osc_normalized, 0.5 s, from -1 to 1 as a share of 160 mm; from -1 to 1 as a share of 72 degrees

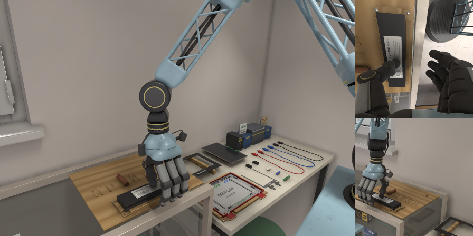R 546 140 54, -8 1 -100, -99 13 8, 71, tips 0 -48 175, 30 46 178, 0 47 178, -30 46 178. Camera 106 544 465, 65 -69 -31, -72 -69 1

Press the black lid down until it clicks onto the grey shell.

[0.000, 0.003, -0.026, 0.000, 0.000, 0.000, 0.05, 0.000, -0.001, 0.007, 0.000, 0.000, 0.000, 0.000, 0.000, 0.000, 0.000, 0.000, 0.000]
